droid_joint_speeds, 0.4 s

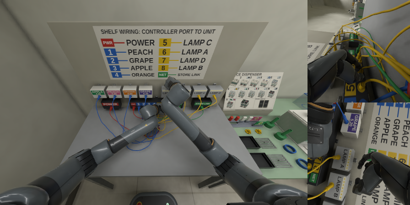R joints 25 20 -31 113 -19 -73 -17, 638 -152 257, 61 -61 -50, 74 66 11, 16, tips 17 24 107, 26 69 109, 6 44 75, -13 40 67. L joints 33 17 -53 86 12 -29 -24, 640 -93 62, 73 -6 -68, -10 98 -19, 0, tips 16 -35 124, 24 -58 125, 6 -44 75, -13 -41 67. Torso joints 704. Base. Camera 131 -2 622, 72 -2 -70, -3 -100 0

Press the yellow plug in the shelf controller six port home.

[0.00, 0.00, 0.00, 0.00, 0.00, 0.00, 0.00, 0.83, 0.000, 0.000, 0.000, 0.000, 0.000, 0.000, 0.000, 0.000, 0.000, 0.000, 0.000, 0.000, 0.00, 0.00, 0.00, 0.00, 0.00, 0.00, 0.00, 1.00, 0.001, 0.005, -0.002, 0.000, -0.007, -0.001, 0.000, 0.000, 0.000, 0.000, 0.000, 0.000, 0.000, 0.000, 0.000, 0.000]
